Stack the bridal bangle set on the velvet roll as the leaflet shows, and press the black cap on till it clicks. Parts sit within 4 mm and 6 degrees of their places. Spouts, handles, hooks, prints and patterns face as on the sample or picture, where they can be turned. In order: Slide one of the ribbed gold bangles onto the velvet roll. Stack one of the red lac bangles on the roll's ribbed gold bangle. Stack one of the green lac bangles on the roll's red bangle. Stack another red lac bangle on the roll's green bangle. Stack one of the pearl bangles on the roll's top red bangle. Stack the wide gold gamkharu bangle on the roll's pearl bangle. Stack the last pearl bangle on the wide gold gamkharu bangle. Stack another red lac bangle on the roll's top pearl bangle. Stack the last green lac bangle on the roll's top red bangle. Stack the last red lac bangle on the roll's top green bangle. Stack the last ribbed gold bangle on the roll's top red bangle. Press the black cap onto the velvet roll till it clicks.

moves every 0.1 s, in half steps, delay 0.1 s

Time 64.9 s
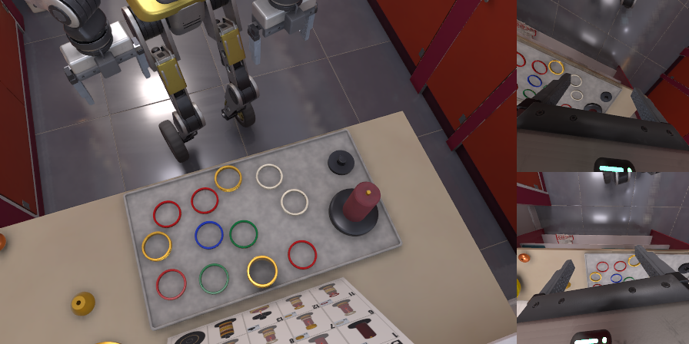C566 R433663367500600500585500553110e370593399 L514660389500600500585500553110e550612452

hold
B502500496
B507500485
B515500470
R499502498 B522499456
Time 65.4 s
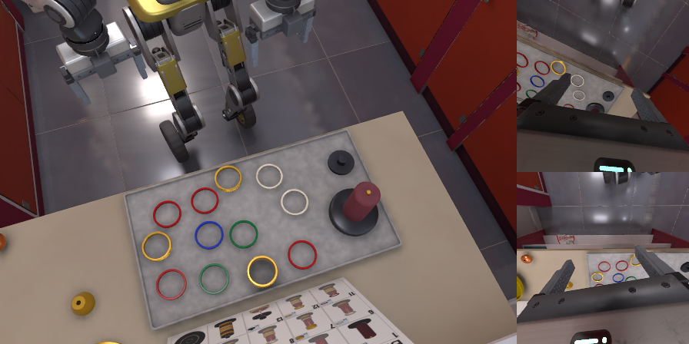C566 R430663366500600500586500550110e369593400 L512660386500600500586500550110e550612449

L499502496 B528498445
L497500497 B533498436
R498500499 B535498430
B536498427
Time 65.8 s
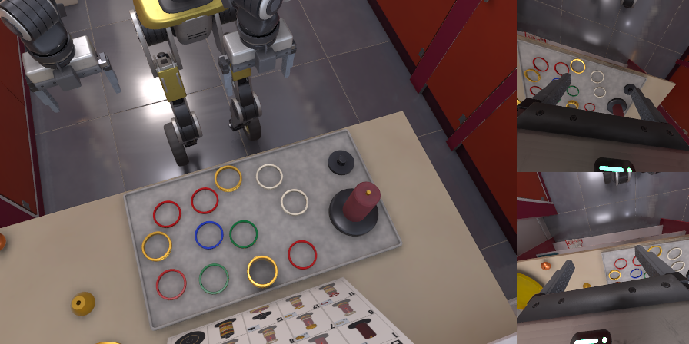C566 R416663359500600500594500535110e362593403 L500660365500600500594500535110e548612423

R498500501 B536498428
B534498432
R500500500 B531498439
B526498448
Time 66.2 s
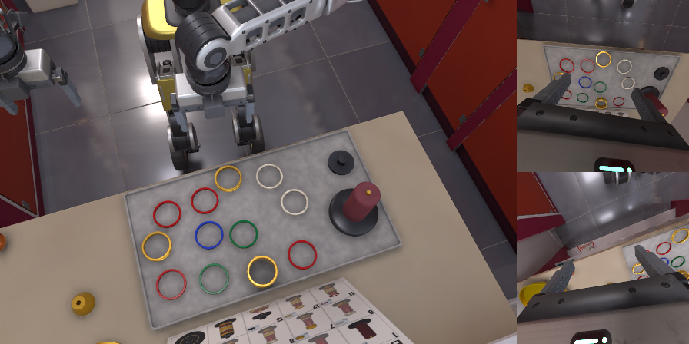C566 R397663355500600500599500514110e354593410 L480660342500600500599500514110e540612389

B520499460
R502500501 L501500502 B512500474
B505500489
R504498501 L504500501
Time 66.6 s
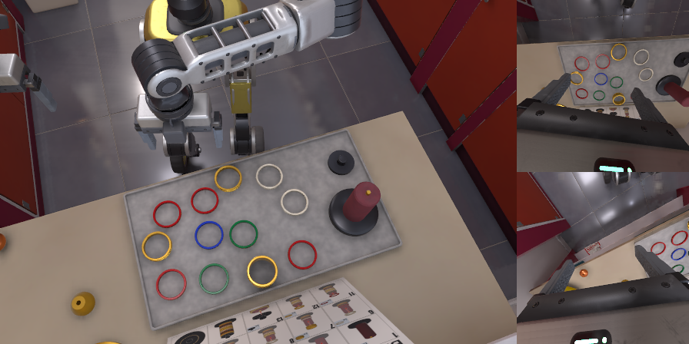C566 R387663355500600500600500503110e349593414 L469660333500600500600500503110e531612370

hold
hold
L500500500
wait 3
L496502501501500502500
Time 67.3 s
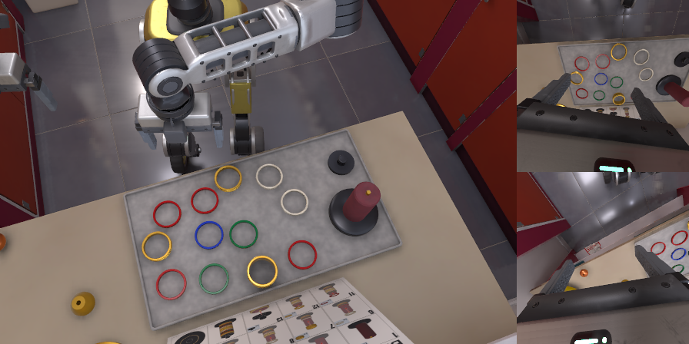C566 R388663355500600500600500504110e350593414 L469660334500600500600500503110e531612370

L489504503500500506500
L479508506501500511500
L472510510504500516500e502504499
L462512514506500521500e504504499
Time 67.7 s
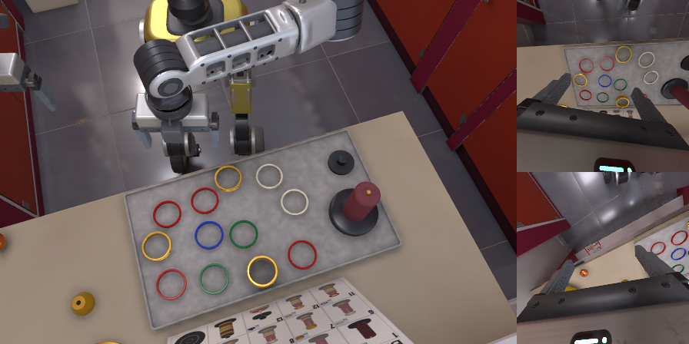C566 R388663355500600500600500503110e350593414 L466661335494600501600506503110e532613369

L456512516507498525500e507508498
L448512520508496530500e507514496
L441510524509494532500e509512498
L434504526512494537500e509514498
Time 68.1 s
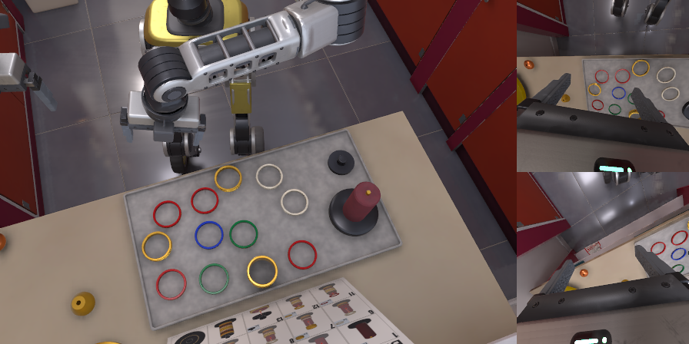C566 R388663355500600500600500503110e350593414 L456664338475596506597525506110e533615369

L429498529515492542500e511518497
L428492531518488545500e512522495
L428482531520484546500e515518498
L429474529524480547500e513520498
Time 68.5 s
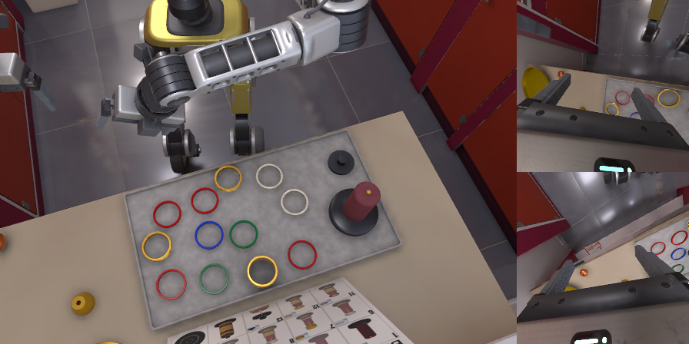C566 R388663355500600500600500504110e350593414 L440663345445583514583552518110e535618368

L430468525527476550500e515524498
L437462516529474550500e515526498
L445454509531470549500e517526499
L454450499536464548500e517530499
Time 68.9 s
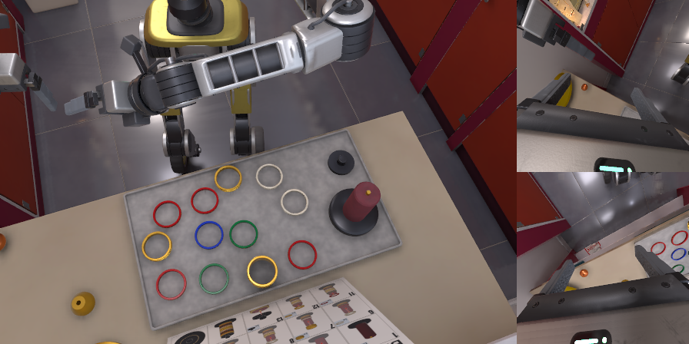C566 R388663355500600500600500503110e350593414 L426656350417554515555571544110e538623368

L464452487538460547500e516526501
L478458475541458546500e516530501
L490464466542456542500e516532501
L503474455543452538500
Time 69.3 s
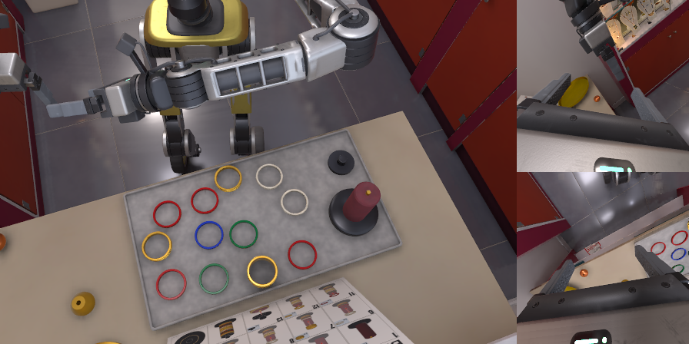C566 R388663355500600500600500504110e350593414 L419646346402521498512565575110e541628368

L517486449547450533500
L529504444548448529500e515524505
L541518441547446525500e513530504
L552536445546446520500e517534505
